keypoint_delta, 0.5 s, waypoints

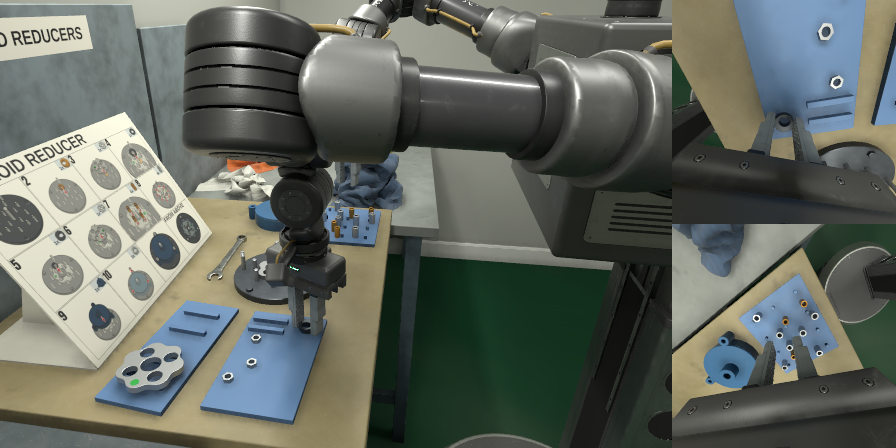R 25 349 966, 0 100 0, 86 0 -51, 25. L -44 435 567, 0 100 0, -83 0 56, 25. Base. Camera 1306, 0 43 90, 100 0 0

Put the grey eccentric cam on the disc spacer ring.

L499480503511499497488499505 B500500500
